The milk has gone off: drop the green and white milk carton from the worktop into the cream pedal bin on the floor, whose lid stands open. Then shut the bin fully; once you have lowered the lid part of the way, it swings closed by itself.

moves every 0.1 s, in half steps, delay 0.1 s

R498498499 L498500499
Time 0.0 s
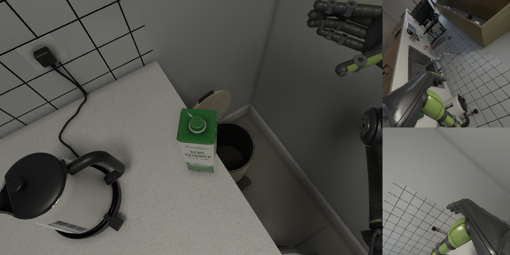C565 R543571315400497496495508600096t515488623i521606624m504606625r487607622l472604602e602644310 L471577185468504595594493532096t515512623i521394624m504394625r487393622l472396602e482626101

R493500496501500496500
R485504490501502488500
R475510483501502481500
R466514480501502474500
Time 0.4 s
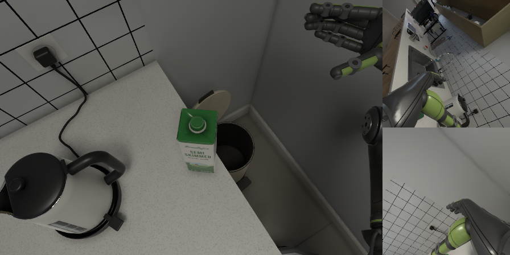C565 R540572314400505496497508600096t515488623i521606624m504606625r487607622l472604602e603641309 L471577185468504595594493532096t515512623i521394624m504394625r487393622l472396602e482626101

R458516477502504468500
R454516475502504465500
R453518473500504464500
R452520475500504464500
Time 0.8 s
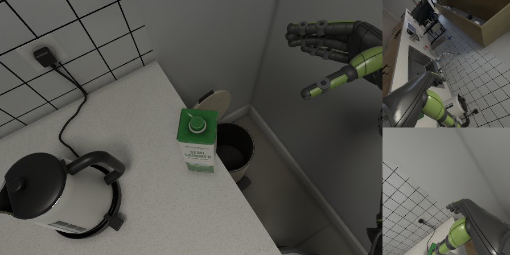C565 R531577309404529499502508600096t515488623i521606624m504606625r487607622l472604602e606628308 L471577185468504595594493532096t515512623i521394624m504394625r487393622l472396602e482626101

R452520475503504463500
R452520475503502463500
R451520472500502464500
R451520472500504464500
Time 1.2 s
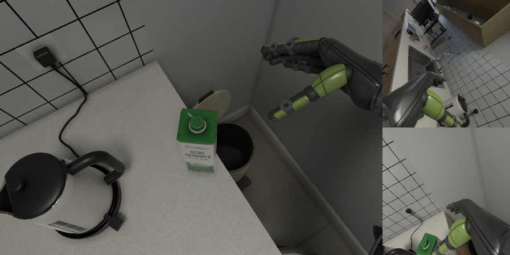C565 R522583305414551502505505600096t515488623i521606624m504606625r487607622l472604602e606616305 L471577185468504595594493532096t515512623i521394624m504394625r487393622l472396602e482626101

R451520472503504463500
R450520474503504463500
R452518475500502467500
R456518476499502468500
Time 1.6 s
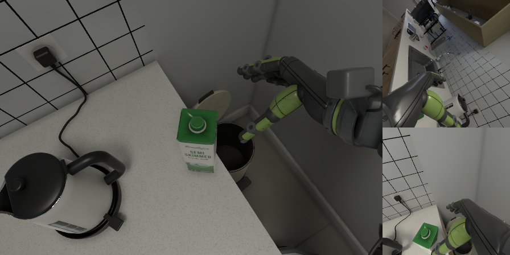C565 R513588299431573505510502600096t515488623i521606624m504606625r487607622l472604602e601599298 L471577185468504595594493532096t515512623i521394624m504394625r487393622l472396602e482626101

R463514480501502474500e468446465 L499498497
R474510485501502481500
R487506491502502489500
R495502497501500496500
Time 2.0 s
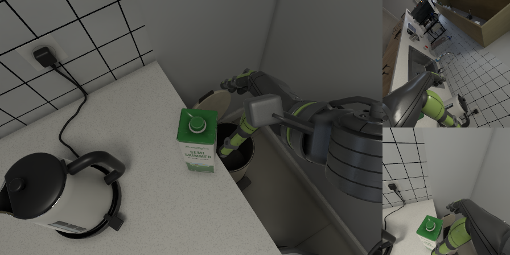C565 R506592296445583506512500599096t515488623i521606624m504606625r487607622l472604602e594587291 L471577184468504595594493532096t515512623i521394624m504394625r487393622l472396602e482626101

hold
hold
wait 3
R501496498
hold
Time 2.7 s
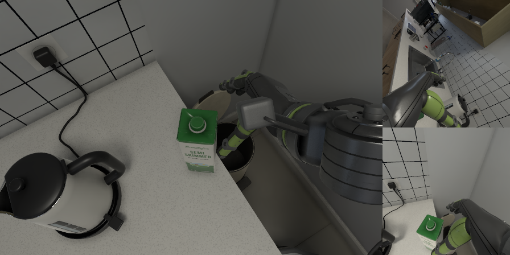C565 R506592296446584506511500599096t515488623i521606624m504606625r487607622l472604602e593587291 L471577185468504595594493532096t515512623i521394624m504394625r487393622l472396602e482626101

hold
R498500499t500501500i500499500m500499500r500499500l500499500
R490512501t500512501i500488501m500488500r500488500l500491505
R481528504t500511501i500487501l500492504
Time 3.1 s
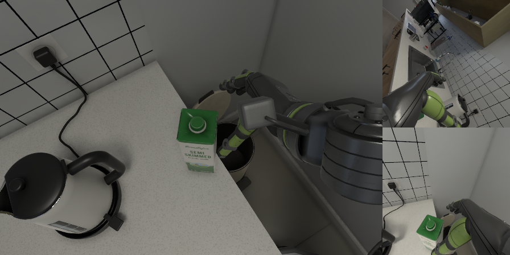C565 R505593296446584506511500599096t515491624i521602625m504603625r487603622l472602603e593587291 L471577185468504595594493532096t515512623i521394624m504394625r487393622l472396602e482626101

R472542506i500494501m500489500r500489500
R466552504t500504500i500497500l501496502
R465554503t500506501i500497500m500499500
R465552503t500502500i500497500m500499500
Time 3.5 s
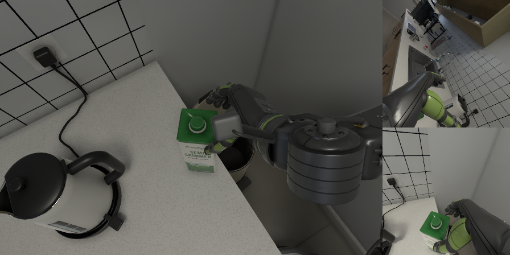C565 R498604297446584506511500599076t515501624i521592626m504593625r488593622l473594608e590589293 L471577185468504595594493532096t515512623i521394624m504394625r487393622l472396602e482626101

R472542503
R480532501
R488516499
hold
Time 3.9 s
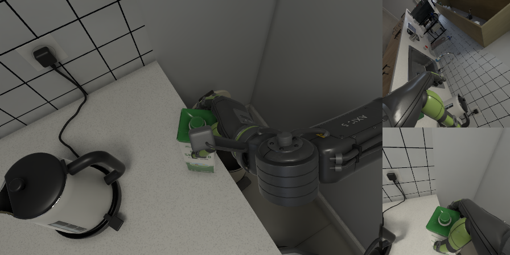C565 R494611298446584506511500599075t515502624i521592626m504592625r488593622l473594607e587590294 L471577185468504595594493532096t515512623i521394624m504394625r487393622l472396602e482626101

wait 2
Rt500506500i500497500m500495500r500496500l500496501
hold
Ri500497500m500495500r500496500l500495501
Rt500505500i500497500m500495500r500495500l500493501
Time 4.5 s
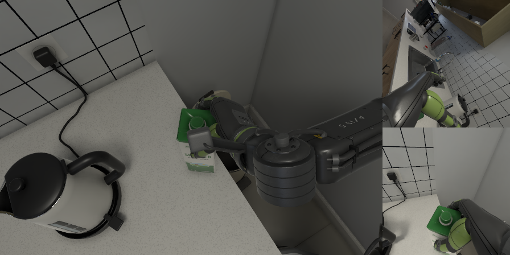C565 R494611298446584506511500599067t515506624i521589626m504589625r488589622l473590609e587590294 L471577185468504595594493532096t515512623i521394624m504394625r487393622l472396602e482626101

Rt500505500i500497500m500500499l500493501
Rt499500500i500497500m500501500r500495500l500494500
Rt500504500i500500499m500499500r500500499l500501500
Rt500512500i500496500m500496500r500499500
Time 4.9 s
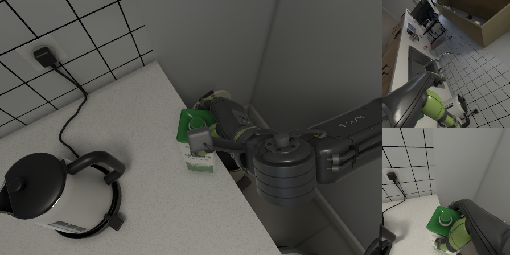C565 R494611298446584506511500599066t515507624i521587626m504588625r488586622l473582609e587590294 L471577185468504595594493532096t515512623i521394624m504394625r487393622l472396602e482626101

Rt501520499i500493500m500494500r500498500
Rt501520498i500491500m500494499
Rt500519498i500489500m500492499l500498500
hold
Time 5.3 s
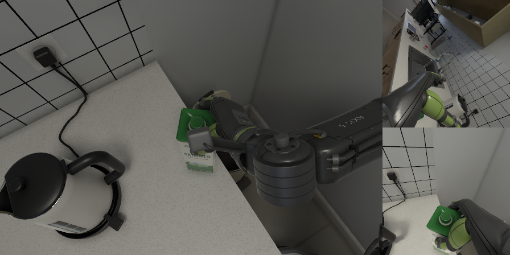C565 R494611298446584506511500599062t516510625i521588625m504587625r487587622l473585609e587590294 L471577185468504595594493532096t515512623i521394624m504394625r487393622l472396602e482626101

hold
R502480504
R504460508
R508442510502502501500
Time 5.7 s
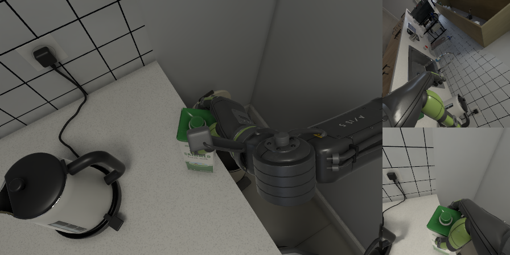C565 R494610298446584506511500599062t515510625i521587625m504587625r487587622l473583609e587589294 L471577185468504595594493532096t515512623i521394624m504394625r487393622l472396602e482626101

R508438510
R506458506
hold
R501496498
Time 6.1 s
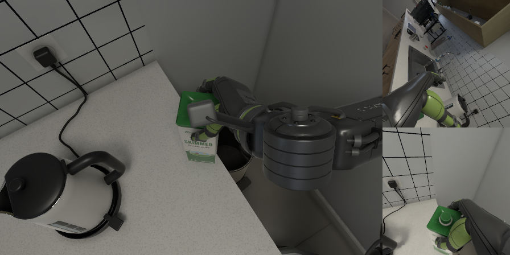C565 R495600301446584507512500599062t515510625i521587625m504587625r487587622l473583609e587586291 L471577185468504595594493532096t515512623i521394624m504394625r487393622l472396602e482626101

hold
R503496499
R511496517
R521496538e514524522
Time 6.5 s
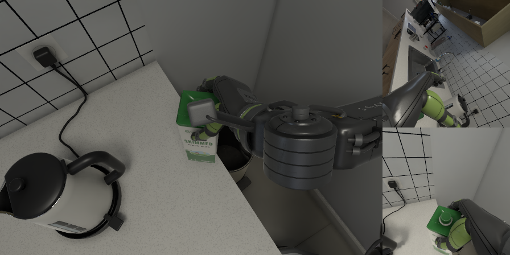C565 R495600301446584507512500599062t515510625i521587625m504587625r487587622l473583609e588587292 L470577185468504595594493532096t515512623i521394624m504394625r487393622l472396602e482626101

R531498562
R538500580501502503500
R545506592501504503500
R548514594
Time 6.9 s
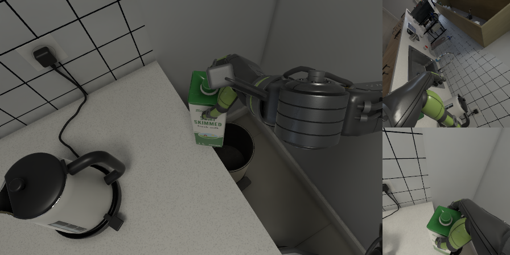C565 R501600313445583507513500599062t515510625i521587625m504587625r487587622l473583609e592593297 L470577185468504595594493532096t515512623i521394624m504394625r487393622l472396602e482626101

R546528593502504501500
R542540588
R538556580502504501500
R533568570
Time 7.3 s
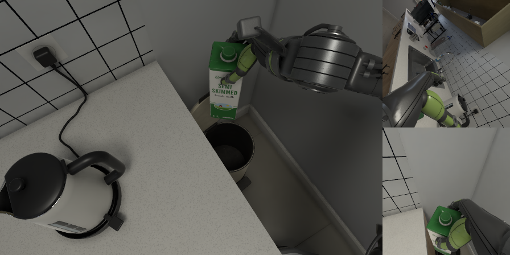C565 R512608336445583508515500599062t515510625i521587625m504587625r487587622l473583609e600612305 L471577185468505595594493532096t515512623i521394624m504394625r487393622l472396602e482626101

R527582557502502501500
R523592544
R518600531500502500500
R510602521
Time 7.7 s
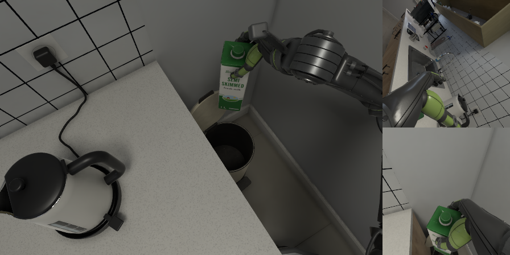C565 R517628349444582509516500599062t515510625i521587625m504587625r487587622l473583609e602636310 L471577185468505595594493532096t515512623i521394624m504394625r487393622l472396602e482626101

R505604511500502500500e494622494
R504606505e503608485
R502608501502502501500
R501606498
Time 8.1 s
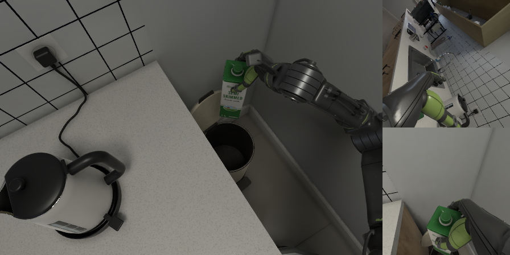C565 R518652351444582510517500599062t515510625i521587625m504587625r487587622l472583609e601661307 L471577185468505595594493532096t515512623i521394624m504394625r487393622l472396602e482626101

R501604498
R501606498e518568466
R499608497e522560464
R499608497e518556462
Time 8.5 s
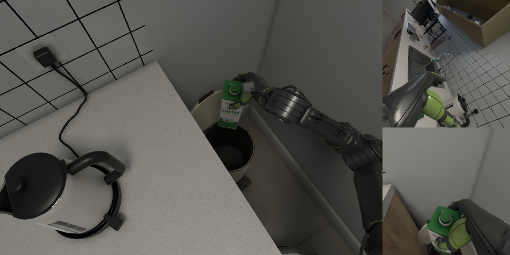C565 R518676351444582510517500599062t515510625i521587625m504587625r487587622l472583609e605677299 L471577185468505595594493532096t515512623i521394624m504394625r487393622l472396602e482626101

R498606499e515550462
R500606500500502500500e514546464
R501608498e512544464
R501608498e507542464
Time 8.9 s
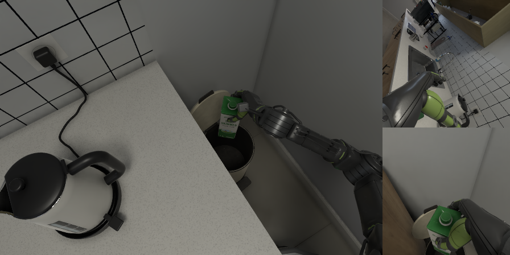C565 R518700351444582510518500598062t515510625i521587625m504587625r487587622l472583609e608687291 L471577185468505595594493532096t515512623i521394624m504394625r487393622l472396602e482626101

R500606500e503538463
R498606499e497536465
R499606497e493536467
R499606497499502502500e488534468
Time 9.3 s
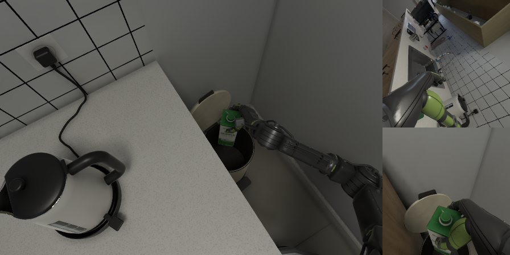C565 R518725351444582510517500598062t515510625i521587625m504587625r487587622l472583609e608695284 L471577185468504595594493532096t515512623i521394624m504394625r487393622l472396602e482626101

R500606500e482534469
R500606500e477532470
R500606500e471530471
R500600500e466528475
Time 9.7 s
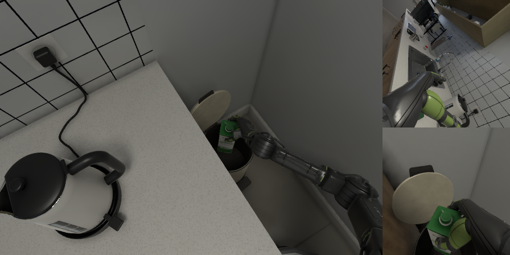C565 R518746351444582510518501598062t515510625i521587625m504587625r487587622l472583609e604701279 L471577185468505595594493532096t515512623i521394624m504394625r487393622l472396602e482626101

R501588498e464524478
R499574497e466518482
R498558499e468514486
R501544498e475510491
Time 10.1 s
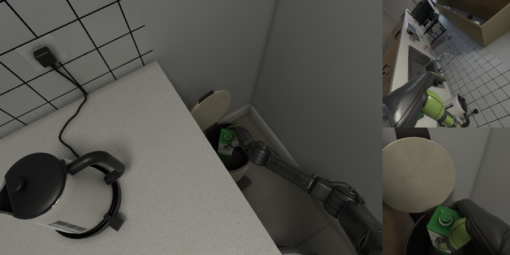C565 R518768351444582510518500598062t515510625i521587625m504587625r487587622l472583609e595706273 L471577185468505595594493532096t515512623i521394624m504394625r487393622l472396602e482626101

R501520498
R500502500
hold
hold
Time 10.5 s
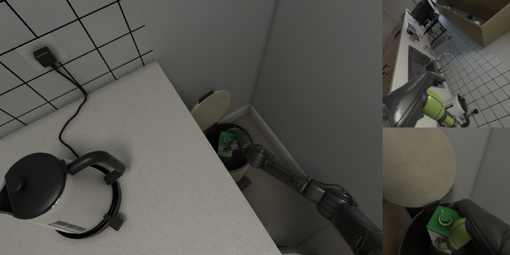C565 R518773351444582510518500598062t515510625i521587625m504587625r487587622l472583609e593707273 L471577185468505595594493532096t515512623i521394624m504394625r487393622l472396602e482626101

Rt501514499i499492500m500494500
Rt500505500i500497500m500498500r500499500
R500492500t500499500i500501500m500501500r500501500l500501500
R500488500t500497500i501503500m500503500r500504500l500504500
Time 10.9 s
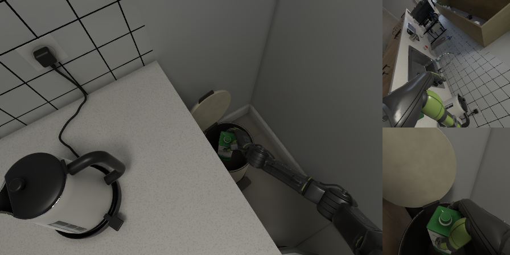C565 R518773351444582510518500598063t515509625i521587625m504587626r487587622l472583609e593707273 L471577185468505595594493532096t515512623i521394624m504394625r487393622l472396602e482626101

R503474499506496499500t500496500i500505500m500505500r500506500l500505500
R502458497509490497500t501482499i500517499m500517500r500515500l500516495
R501436498512484493500t501480498m500517500r500516500l500516494
R497418501516480494500t501486498
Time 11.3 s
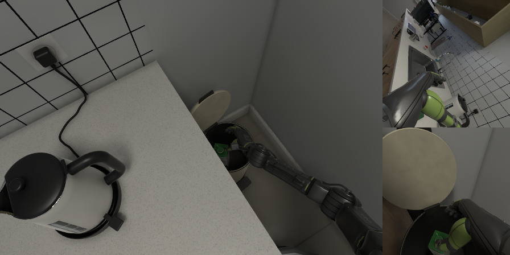C565 R518766351444582511513496599088t515497625i521600625m504599626r487598622l472595607e599705274 L471577185468504595594493532096t515512623i521394624m504394625r487393622l472396602e482626101

R497412501520476492500r500506500l500506497e550464533
R497410501521474490500e550454540
R496414502521474490500e543450540
R493420503520474492500e537450539
